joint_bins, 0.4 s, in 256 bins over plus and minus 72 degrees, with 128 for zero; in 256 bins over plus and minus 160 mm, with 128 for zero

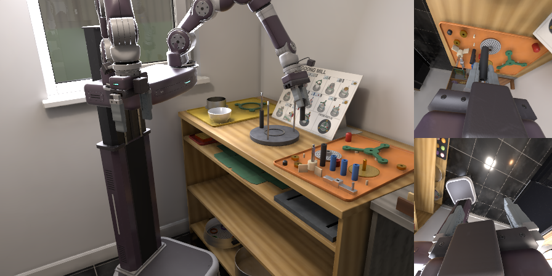R joints 43 6 18 122 0 33 -44, 274 -390 299, 0 0 -100, 0 -100 0, 94. L joints 17 41 18 91 67 23 70, 557 257 199, 41 -25 -88, 52 85 0, 20. Torso joints 870. Base. Camera 863 -1041 572, -46 81 -36, 88 48 -5

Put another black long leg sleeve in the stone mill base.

128 128 128 128 128 128 128 255 148 112 127 141 117 138 123 1 128 128 128 128
